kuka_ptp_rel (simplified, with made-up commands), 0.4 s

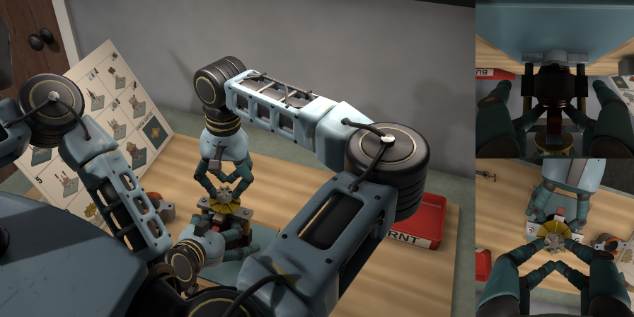R joints 99 29 -97 95 98 -87 -36, 474 -77 189, 0 0 -100, -20 98 0, 24, tips 19 -21 131, 19 20 131, -19 7 127, -19 -6 127. L joints 97 -14 -128 106 -149 91 -133, 442 -80 100, 89 -5 -45, 6 100 0, 112, tips 19 64 132, 19 -71 129, -19 -17 131, -19 17 131. Torso joints 755. Base. Camera -116 -324 780, 72 27 -64, 34 -94 -1

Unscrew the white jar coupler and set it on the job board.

R: PTP_REL {A1 -0.70, A2 -0.71, A3 1.17, A4 1.89, A5 -0.34, A6 -0.58, A7 -47.26}
R: GRIP(9.5)
L: PTP_REL {A1 0.13, A2 0.07, A3 0.12, A4 0.10, A5 0.08, A6 0.00, A7 -0.08}
SET_torso({t1 -1.0})
